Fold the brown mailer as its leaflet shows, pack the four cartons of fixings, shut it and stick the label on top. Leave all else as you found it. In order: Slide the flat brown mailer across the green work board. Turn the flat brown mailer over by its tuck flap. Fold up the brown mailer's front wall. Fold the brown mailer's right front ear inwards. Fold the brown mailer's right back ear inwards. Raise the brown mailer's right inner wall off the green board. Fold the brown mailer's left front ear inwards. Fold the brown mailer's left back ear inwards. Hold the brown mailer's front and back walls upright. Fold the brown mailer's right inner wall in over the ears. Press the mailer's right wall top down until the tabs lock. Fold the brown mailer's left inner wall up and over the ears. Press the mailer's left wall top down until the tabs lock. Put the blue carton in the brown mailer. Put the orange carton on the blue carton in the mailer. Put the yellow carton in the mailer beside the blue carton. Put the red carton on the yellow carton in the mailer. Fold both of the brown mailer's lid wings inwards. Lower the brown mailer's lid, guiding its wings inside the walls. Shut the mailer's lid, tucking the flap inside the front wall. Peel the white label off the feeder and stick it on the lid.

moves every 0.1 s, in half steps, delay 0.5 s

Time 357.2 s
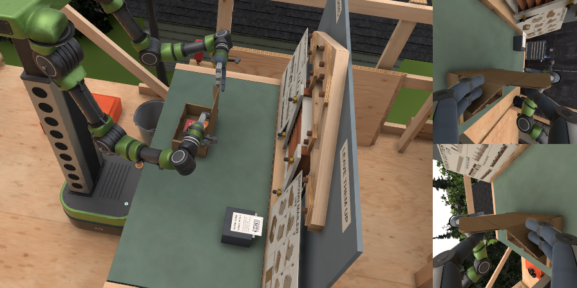C553 R513808503537548580489587453071t500456646i512543647m488547646e417819491 L525807558502547412490412453072t500544646i512457646m488453646e441818616

R496498493m500490500 L500498508m500509500
R496498471m500491500 L508498530494498500500m500509500
R497498452 L519498548
R498498435 L526498560
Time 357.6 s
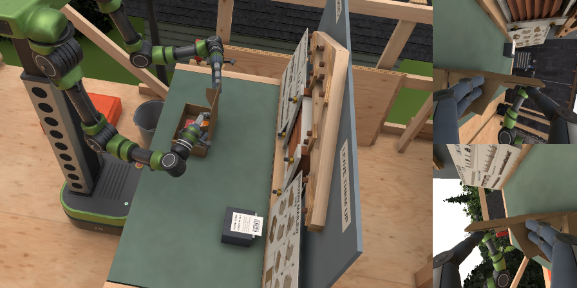C553 R512807504546534582487594469072t500456645i512543647m488547647e409822495 L523807557509533406498406467072t500544646i512457646m488453647e433821616

R500500431501498501500m500499500 L529498562499502501500m500501500
R506502444505484514500m500504500 L529502547501518513500m500496500
R515502463507468526500m500506500 L527504530504534526500m500494500
R520504477509454535500 L527504516505546536500
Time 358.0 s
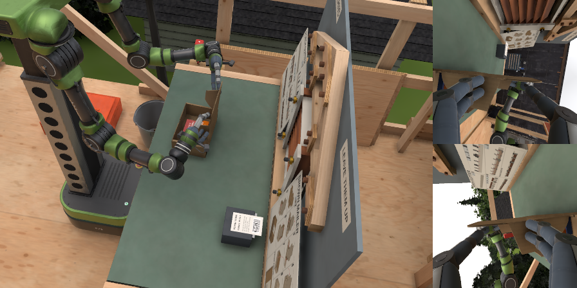C553 R512807502548526583489596476069t500456645i512543647m488540647e409822494 L524807560510526404500404474069t500544646i512457646m488460647e433821617

R522506483511452536500 L528506510505546536500
R513502488507466526500m500502500 L518502505504534526500
hold
L496496501501506504500
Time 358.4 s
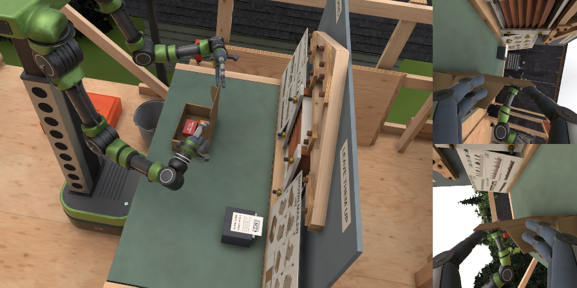C553 R513808491540527588485596477068t500456645i512543647m488539647e417818487 L530807569500526403504404474068t500544646i512457646m488460647e443817620

R493496501500500500500
hold
hold
R501500501
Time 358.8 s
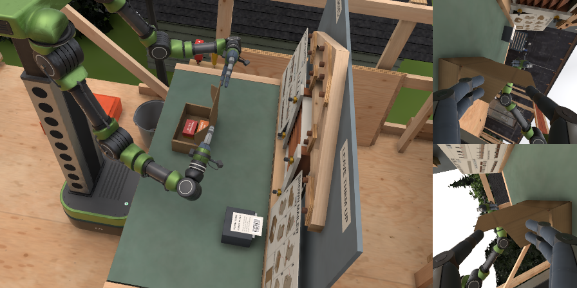C553 R516809488515527595474594478070t500456645i512543647m488543647e430811479 L534809570475526407514406470070t500544646i512457646m488457647e458808621

hold
hold
R497498503 L499498501
hold
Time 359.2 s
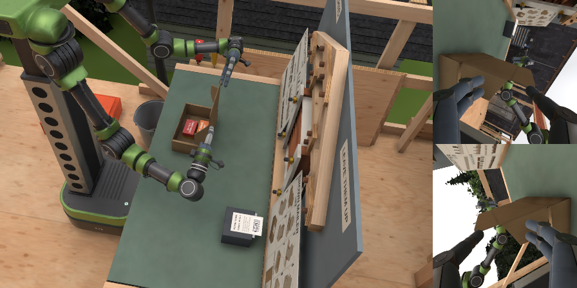C553 R515808488515526595474594478070t500456645i512543647m488543647e430811479 L533808570474526407514406470070t500544646i512457646m488457647e458808621

R499498501
hold
hold
hold
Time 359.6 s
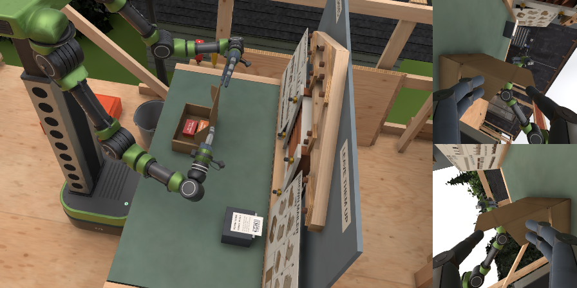C553 R515809488515527595474594478070t500456645i512543647m488543647e430811479 L533808570474526407514406469070t500544646i512457646m488457647e458808621

R486496523509502516500 L477496486500498518500
R476496543517502531500 L458496471498496537500
R473496551519502542500 L451498463500496548500
R476496545516502545500 L459498467506498548500
R482500540512500543500 L469500471507500544500
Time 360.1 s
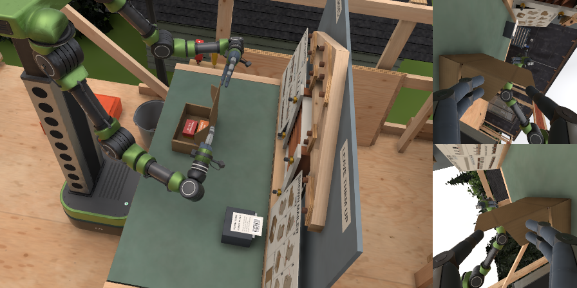C553 R515808488515527595474594478070t500456645i512543647m488543647e430811479 L533808570474526407514406469070t500544646i512457646m488457647e459808621

R488504538509500537500 L475502472506500537500
R494504541506500527500 L478504466506500527500
R495504545500502518500 L478504461505500517500
R497500554487502506500 L474502453514498501500
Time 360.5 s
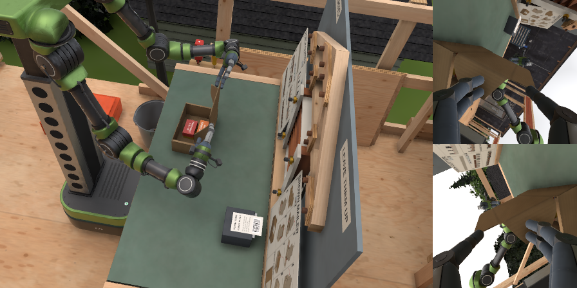C553 R512808496511520597454588487070t500456645i512543647m488543647e424815485 L526808565470521407537412469070t500544646i512457646m488457647e450814618

R497500559473504497500 L472500447522496486500
R501498564465506488500 L473498443528492475500
R502498565460510482500 L476498441530490468500
R502498562459514469500 L478498442527486455500i500501501
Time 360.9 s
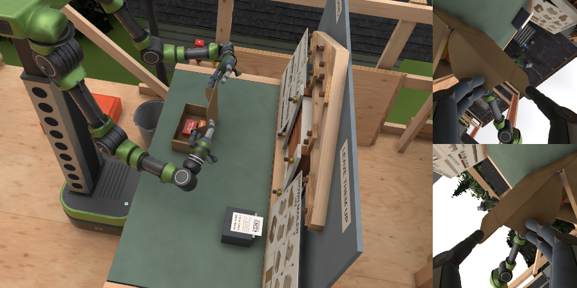C553 R510809502508518598439579490071t500456645i512543647m488544647e420818489 L523809560466518408551421466070t500544646i512457646m488456646e446816616

R503496557458514459500 L477496448521486446500
R501496540471510467500i500497500 L484496464512490457500i500503501
R496498517488504484500 L491496487504496480500
R491500481515498505500t500501501 L500500521489502512500i500505500
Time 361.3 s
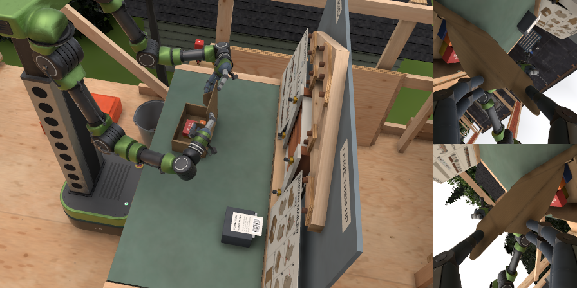C553 R511809511510533594440577480071t500456645i512544646m488543647e417820493 L519809551471533410546423456071t500544646i512456646m488457647e441818614

R483504451534492520500i500496501 L504504550477508534500t500497500i500502500m500502500
R477506435541478522500 L505506568471522537500t500493500i500504500m500505500
R468508437535468512500i500497500 L496508571473532524500t500490499i500504500m500507500
R451512463511468485500 L472514555484532491500t500494500i500503500m500504500
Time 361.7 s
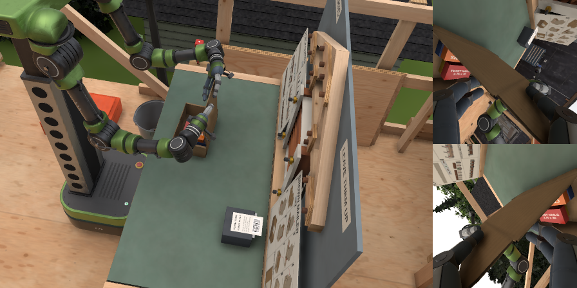C553 R511809520525549583453581466072t500455645i512545646m488543647e412822497 L516809543488549414528419449072t500544645i512454647m488457647e436820612

R434522492487478461500 L444522537497522460500t500495500i500505500m500504500
R421532514470486446500t500500499 L422532521505514439500m500503500
R419540524465492440500 L416542514508508431500m500502500
R426550526465496440500 L422552508507504430500t500498500i500501500
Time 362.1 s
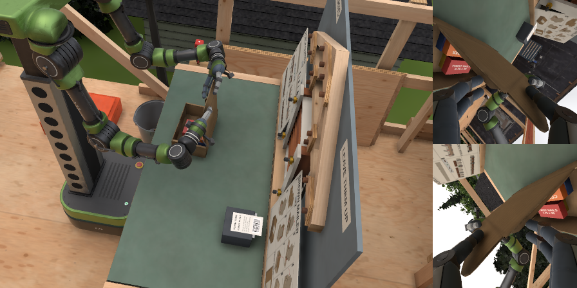C553 R508810512514535592447582477070t500456646i512543647m488543647e416820493 L517810551475536410538418457067t500542646i512456647m488459647e440818614

R439554522468498443500i500501500 L435556505504502435500m500499500
R461540513478498461500 L459540502502502455500t500501500
R481520506 L480520502
L494506500
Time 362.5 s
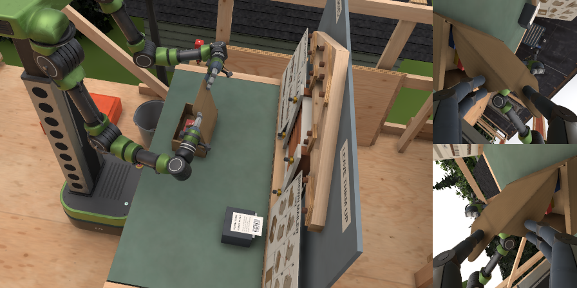C553 R496815511512542590474589462069t500456646i512541647m488543647e410822495 L506815558474542413509411454059t500538646i512460647m488464647e434821616

hold
Li500499500
Ri500501500
hold
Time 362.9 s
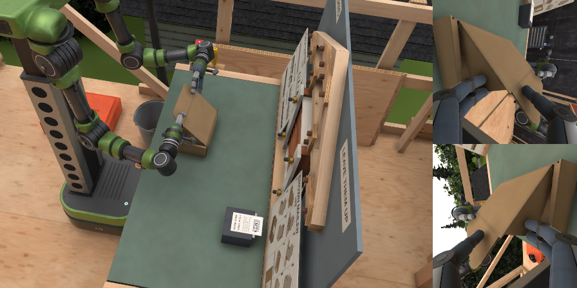C553 R488823513523550583497586449069t500456645i512542647m488543647e400824500 L498823559487549414482413453059t500538646i512460647m488463647e423823616

R497498500
R496500498
hold
R496500501
hold
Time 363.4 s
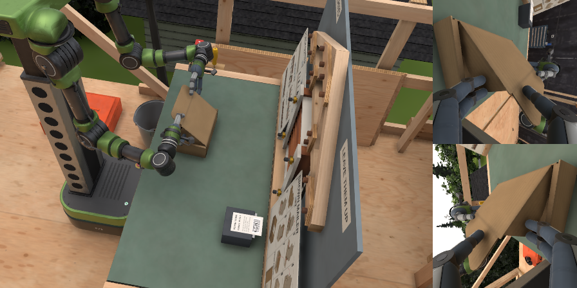C553 R488823513523550583498586449070t500456645i512543646m488543647e400824500 L498823559487550414481414453060t500539646i512459647m488463647e423823616

hold
hold
R481514490486506491500 L485514516509494486500
R464530484473512482500 L473532530517488471500
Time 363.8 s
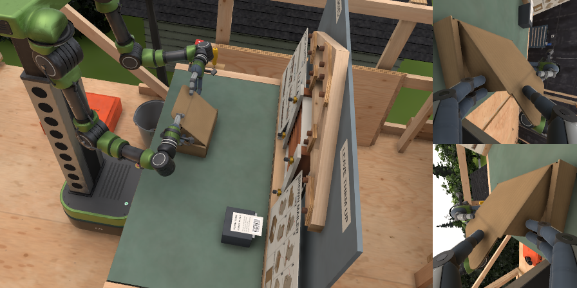C553 R488823513523550583498586449070t500456645i512543646m488543647e400824500 L498823559487550414481414453061t500539646i512459647m488463647e423823616

R452548479465516473500 L465550539522484459500
R451558482463516468500 L464560538519484456500
R461568489471514464500 L469568528512486457500t500505500i500498500m500494500
R470574497478514463500 L475574517505486458500t500506500
R480576502484514464500 L481576509502486460500t500506500
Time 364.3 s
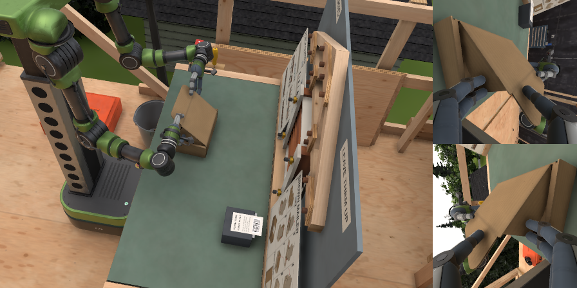C553 R486826512528555579500582443070t500456645i512543646m488543647e397825502 L497826561493554416477417449062t500540646i512459647m488463647e419824616

R487570501485512468500 L487572506499488463500
R493548501488508478500 L493548504501492475500
R497518500495504491500 L496518501501496489500
R503476497504496510500t500500501 L503476500501504510500t500499500
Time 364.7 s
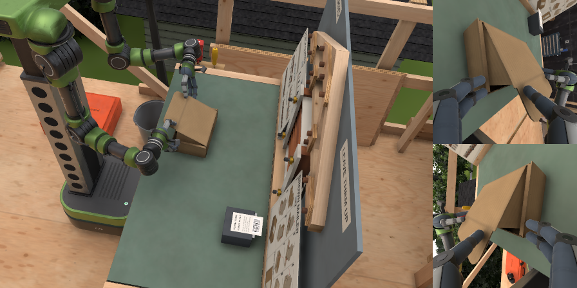C553 R479837509547560565509570429070t500456645i512543646m488543647e384825509 L492837566516560421462430439068t500543646i512458647m488460647e404825616

R507440493510490526500 L510440502501510528500
R517414482515486538500 L525412510502514541500t500498500
R523404466516484542500t500501500 L536404522503516545500
R525410438513486539500 L547410546503514540500t500498500
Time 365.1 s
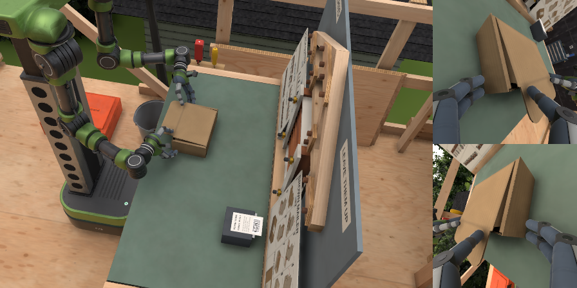C553 R478846509559556558515563424070t500456645i512543646m488543647e378825514 L491846567530556423455437437072t500547646i512458647m488458647e396825616

R520424418510488532500 L552424567502512533500
R511452431506494519500 L538452557502506520500
R502476463 L518476532
hold
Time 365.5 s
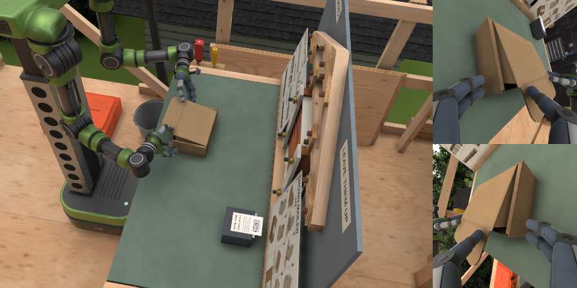C553 R480834506544561566507570429071t500455646i512543646m488543647e388825507 L494834568513561422464429439071t500545646i512458647m488458647e408825616

hold
hold
hold
hold
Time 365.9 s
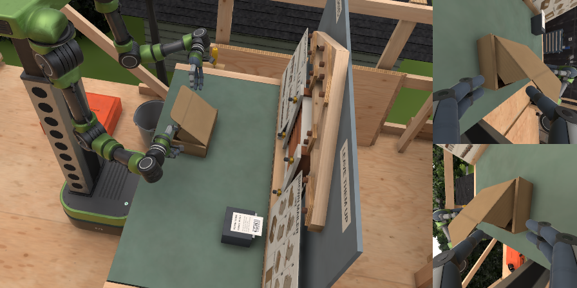C553 R483825495531564571500574433070t500456646i512543646m488543647e400824497 L501825577499563422472425440070t500544646i512458647m488457647e423823619

R501500499
R501500501
hold
R499498501
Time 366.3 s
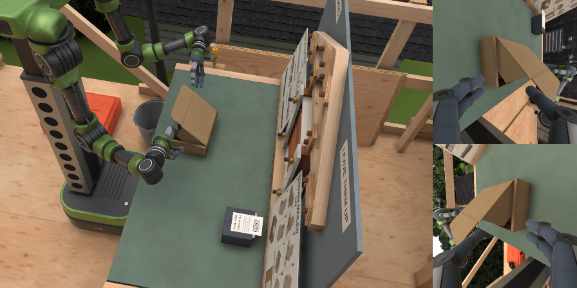C553 R482824495531563571500574433070t500456646i512543646m488543647e400824497 L501824577500563422472425440070t500544646i512458647m488457647e423823619

hold
hold
R505488514489498512500t500491500i500508500m500508500 L515494484511502503500
R514472531476498524500t500483500i500517500m500517500 L537492464525504504500
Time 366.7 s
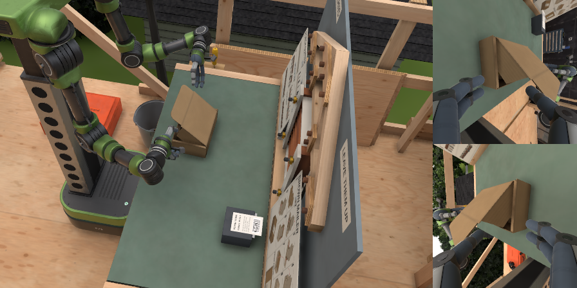C553 R483825495531563571500574433070t500456646i512543646m488543647e401824496 L501824577500563422472425440070t500544646i512458647m488457647e423823619

R527448554457504539500t500482500i500518500m500518500 L573500429547506504500
R539428573441512548500 L600516402564506502500
R543416587431526546500 L615540386572504500500
R546414596429540537500 L611558387573504494500
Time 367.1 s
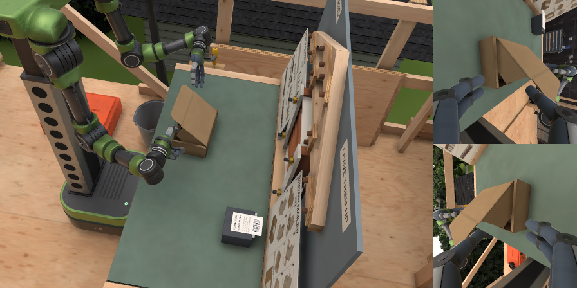C553 R483824495530565570499573432072t500455646i512544647m488544647e401824496 L501824577499564423472426439070t500544646i512458647m488457647e424823619

R541424606434554522500 L586560410557504492500
R535438611440564511500 L556548439540504491500
R525460620448568499500 L529528469522502491500
R516478623457568491500 L509514484
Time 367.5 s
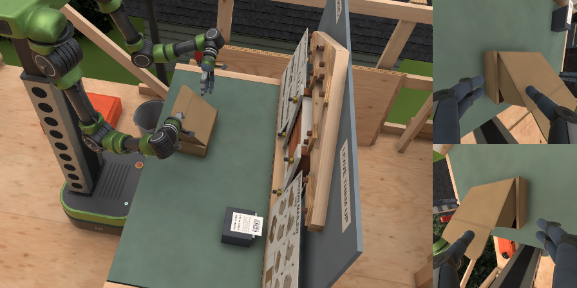C553 R490813508511592538475540412107t500437646i512562647m488562647e413821496 L520829560495588453471454416070t500544646i512457647m488457647e443817613

R505494608473560484500 L499510463
R494506583485548481500 L492512432
R473534551494528484500 L489518410
R450564528498514491500 L485522409
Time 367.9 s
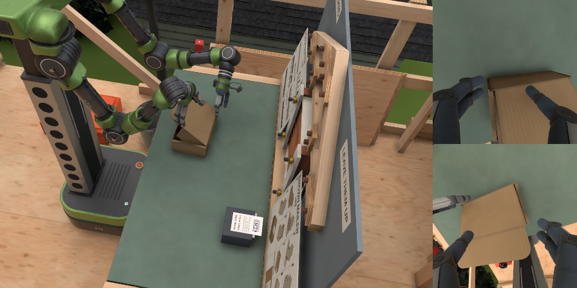C553 R496804524510599503445508417108t500437646i512562647m488562647e427817507 L529837550497597475467475409070t500544646i512457647m488457647e455809603

R435586515 L480526421
R433596512 L477528435
R440600511 L474530450
R450606510 L472532463
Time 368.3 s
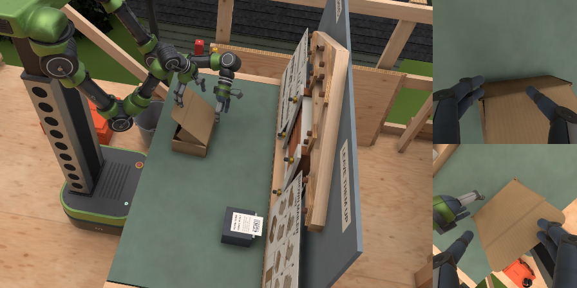C553 R495806540517597486423505437108t500437646i512562647m488562647e422818519 L529840539498597476467477409070t500544646i512457647m488457647e456808598

R461610508 L480524478
R473610506503500500500
R483584499517498495500
R493554495533498492500
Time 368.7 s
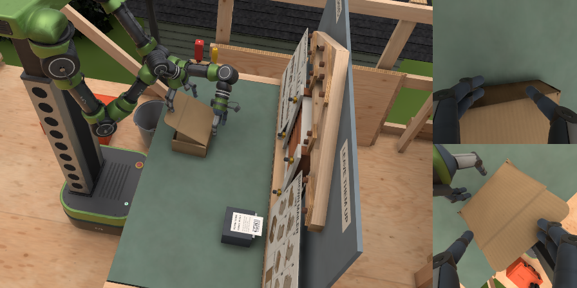C553 R485823542518597486422505438108t500437646i512562647m488562647e402824513 L525845528499597476467477408070t500544646i512457647m488457647e454808594

R503530489547500490500
R511520485552500489500
R519516483547502490500
R524512481542502490500
